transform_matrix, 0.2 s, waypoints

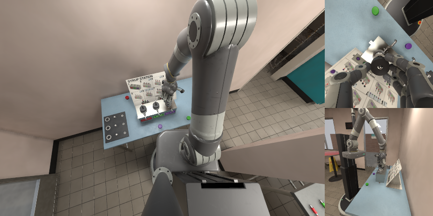R 466 98 221, -1 0 -100, -83 56 1, 48, tips 0 -33 175, 30 23 176, 0 38 179, -30 23 176. Base. Head 0 63. Camera 2 156 944, 45 0 -89, -1 -100 0
matrix: -0.561 -0.828 -0.012 0.466 -0.828 0.561 0.002 0.098 0.006 0.011 -1.000 0.221; gripper: 0.048; thumb: 0.000 -0.033 0.175; index: 0.030 0.023 0.176; middle: 0.000 0.038 0.179; ring: -0.030 0.023 0.176
base: 0.000 0.000 0.000
head: -0.008 1.102

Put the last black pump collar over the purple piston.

matrix: -0.562 -0.827 -0.004 0.466 -0.827 0.562 0.002 0.098 0.001 0.004 -1.000 0.199; gripper: 0.034; thumb: 0.000 -0.020 0.172; index: 0.030 0.022 0.176; middle: 0.000 0.017 0.174; ring: -0.030 0.021 0.175
base: 0.000 0.000 0.001
